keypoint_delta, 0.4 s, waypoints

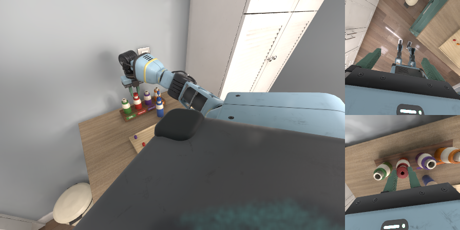R -230 392 638, -9 99 13, 81 0 59, 29. L -320 150 -51, 0 100 0, 50 0 87, 110. Base. Head -60 42. Camera 1422, 0 67 75, 100 0 0

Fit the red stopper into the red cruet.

R498500502490501488516500507 L499499503500500500500499500 B500500500
